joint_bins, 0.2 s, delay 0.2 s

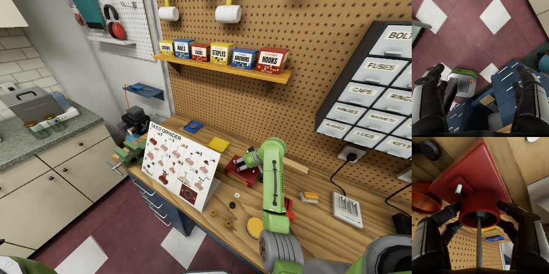R joints 10 -15 65 73 57 -124 -72, 565 -223 94, 42 16 -89, -35 94 0, 60, tips 19 -40 146, 18 36 146, -18 36 146, -18 -39 146. L joints 78 7 82 26 114 155 -136, 180 668 137, 0 0 -100, 99 15 0, 126, tips 18 74 147, 18 -74 147, -18 -74 147, -18 74 147. Torso joints 717. Base. Head -2 42. Camera 117 -2 692, 75 -3 -66, -4 -100 0

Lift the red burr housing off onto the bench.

128 129 137 124 134 118 135 92 128 128 128 128 128 128 128 128 128 128 128 128 128 128 128 128 128 128 128 255 128 128 128 128 128 128 128 128 128 128 128 128 128 128 128 128 128 128
